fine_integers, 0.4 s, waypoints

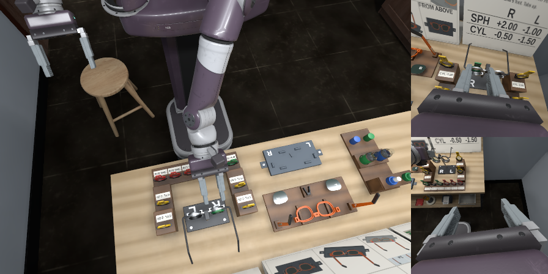R 216 -362 322, 68 0 -73, 11 -99 10, 94. L 592 -74 160, 79 -2 -61, -2 -100 0, 35. Base. Camera 673 -118 782, -38 9 -92, 23 97 0
21642,-36174,32237,28627,2140,11253,9400,59204,-7436,16029,28089,-241,13853,3480,0,0,0

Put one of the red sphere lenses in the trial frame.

21644,-36192,32237,28613,2138,11271,9400,51925,-10408,12698,27966,-285,14206,4480,1,-5,-4
